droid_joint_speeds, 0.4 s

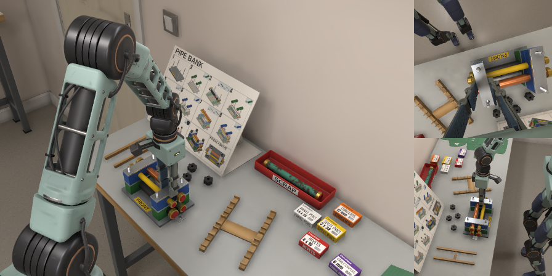R joints -15 29 7 115 -5 36 32, 437 153 106, -1 0 -100, 13 99 0, 29. Torso joints 427. Base. Camera -140 -493 974, 59 51 -63, 66 -75 0

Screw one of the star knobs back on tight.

[0.00, 0.00, 0.00, -0.01, 0.00, 0.00, 0.00, 0.68, 0.000, 0.000, 0.000, 0.000]
